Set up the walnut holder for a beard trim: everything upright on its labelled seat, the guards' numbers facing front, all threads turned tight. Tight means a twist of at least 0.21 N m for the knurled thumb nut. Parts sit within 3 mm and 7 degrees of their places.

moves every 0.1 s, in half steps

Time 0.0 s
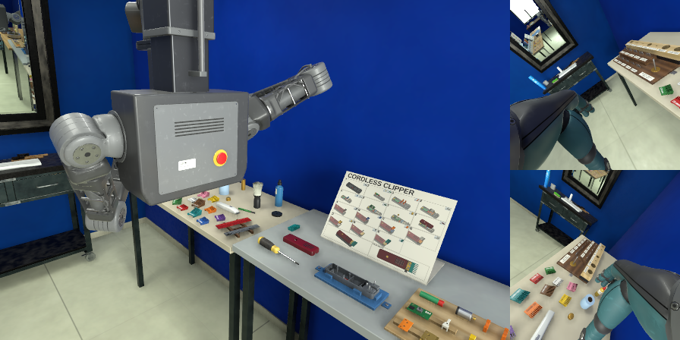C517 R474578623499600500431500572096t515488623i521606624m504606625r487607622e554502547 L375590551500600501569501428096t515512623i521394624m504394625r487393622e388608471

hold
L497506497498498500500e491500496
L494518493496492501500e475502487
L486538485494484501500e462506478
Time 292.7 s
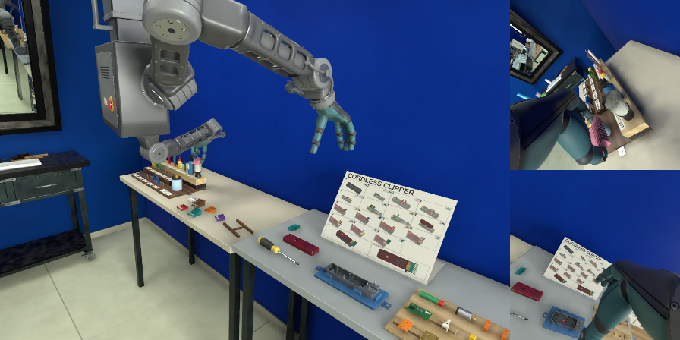C517 R553546467500600501583500556096t515488623i521606624m504606625r487607622e464472401 L421615672491599489578500437027t515482624i515424625m506455563r490458556e385587595

L436474545528506479500
L433490548530506479500
L433500548530506479500e416504480
L433506548530504479500e404496483
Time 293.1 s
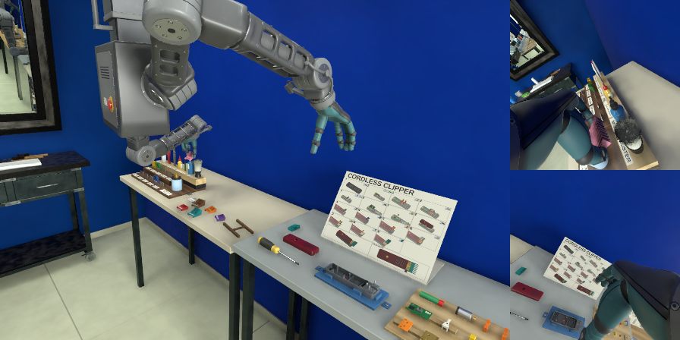C517 R553546466500600501583500556096t515488623i521606624m504606625r487607622e464472401 L408612682507599510575501434027t515482624i515424625m506455563r490458556e370589590

L431510549532504478500e412494475
L433516546532506476500e421492469
L435522546530506477500e425488468
L431526549530506477500e435486468
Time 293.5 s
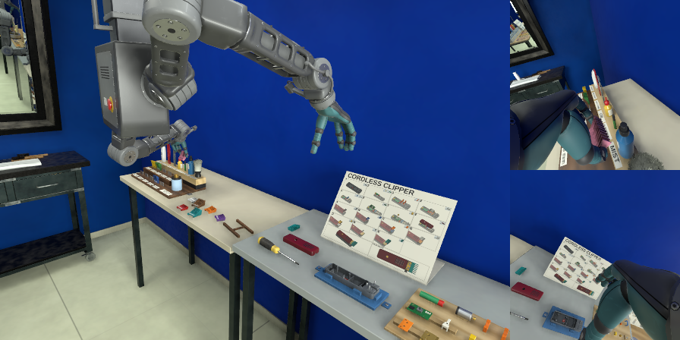C517 R553546466500600501583500556096t515488623i521606624m504606625r487607622e464472401 L395615693523593530573504432027t515482624i515424625m506455563r490458556e353587585

L433530548532504476500e449488466
L433536546532504476500
L433538548532504476500
L431542549532506476500
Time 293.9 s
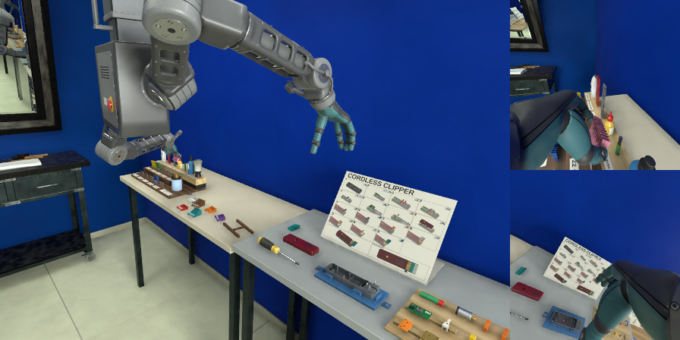C517 R553547467500600501583500556096t515488623i521606624m504606625r487607622e464472401 L382620704538579548572507431027t515482624i515424625m506455563r490458556e344585580

L431544549530506477500
L429542549530504479500
L432542550532504478500
L433544548532504476500
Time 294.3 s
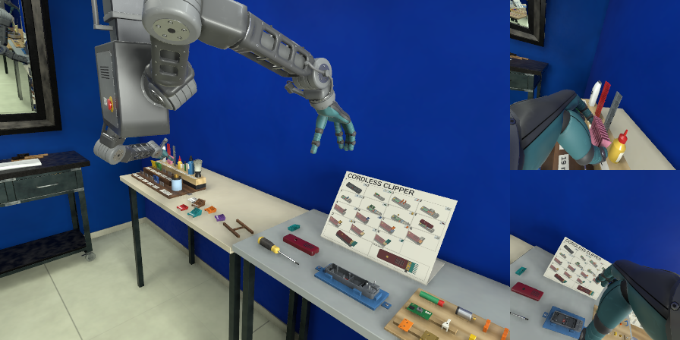C517 R553546467500600501583500556096t515488623i521606624m504606625r487607622e464472401 L368628715552560561570511429027t515482624i515424625m506455563r490458556e344584581

L435544548530504477500
L444544542525504482500
L458542532519502485500
L475534518512500491500
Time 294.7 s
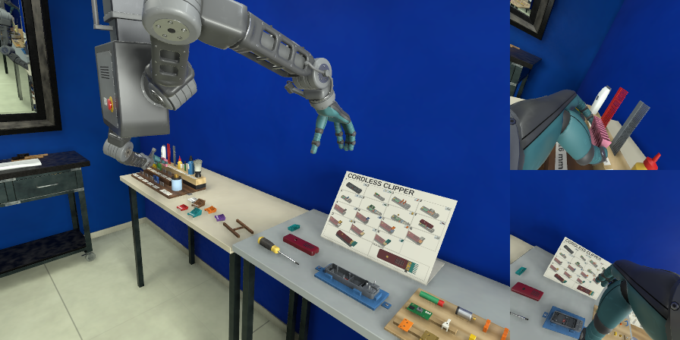C517 R553547467500600501583500556096t515488623i521606624m504606625r487607622e464472401 L357636724561540568569514429027t515482624i515424625m506455563r490458556e349584593

L490524509
L498514502
hold
L500500500
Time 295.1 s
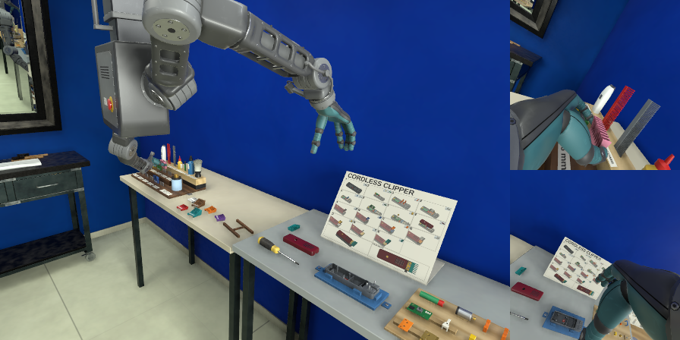C517 R553547467500600501583500556096t515488623i521606624m504606625r487607622e464472401 L356639725562537569570514430027t515482624i515424625m506455563r490458556e351584597

hold
L500502498
L500506498
L502510498
L502510498
